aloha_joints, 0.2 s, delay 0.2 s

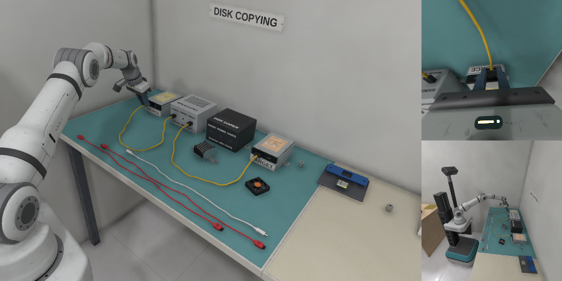R joints -39 61 48 -14 53 39, 709 463 60, 35 4 -94, -10 99 0, 23. Torso joints 409. Base. Camera 44 -546 637, 63 56 -54, 70 -72 7
[-0.672, 1.070, 0.846, -0.237, 0.932, 0.685, 0.21, 0.409, 0.000, 0.000, 0.000]

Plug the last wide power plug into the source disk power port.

[-0.658, 1.141, 0.705, -0.221, 0.998, 0.651, 0.00, 0.409, 0.000, 0.000, 0.000]
